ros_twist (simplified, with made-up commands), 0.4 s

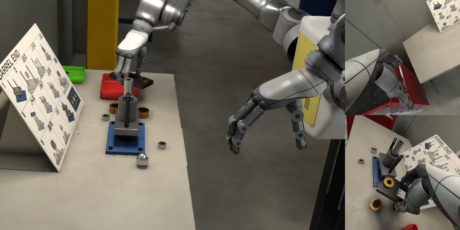R 603 -196 130, 0 0 -100, 67 75 0, 50, tips 13 17 134, 26 83 135, 7 83 135, -11 47 60. L 417 530 319, 0 0 -100, -100 0 0, 104, tips 9 10 133, 25 -112 135, 7 -113 135, -11 -113 131. Base. Camera 725 1292 750, -16 -88 -44, -99 13 8

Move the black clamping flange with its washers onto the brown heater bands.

right_twist: {linear: {x: -0.003, y: -0.022, z: -0.157}, angular: {x: 0.00, y: 0.01, z: 0.71}}
right_gripper: {position: 0.035}
right_thumb: {thumb_x: 0.000, thumb_y: 0.000, thumb_z: 0.000}
right_index: {index_x: 0.000, index_y: 0.000, index_z: 0.000}
right_middle: {middle_x: 0.000, middle_y: 0.000, middle_z: 0.000}
right_ring: {ring_x: 0.000, ring_y: 0.000, ring_z: 0.000}
left_twist: {linear: {x: 0.000, y: 0.000, z: 0.000}, angular: {x: 0.00, y: 0.00, z: 0.00}}
left_gripper: {position: 0.104}
left_thumb: {thumb_x: 0.000, thumb_y: 0.000, thumb_z: 0.000}
left_index: {index_x: 0.000, index_y: 0.000, index_z: 0.000}
left_middle: {middle_x: 0.000, middle_y: 0.000, middle_z: 0.000}
left_ring: {ring_x: 0.000, ring_y: 0.000, ring_z: 0.000}
cmd_vel: {linear: {x: 0.000, y: 0.000}, angular: {z: 0.000}}
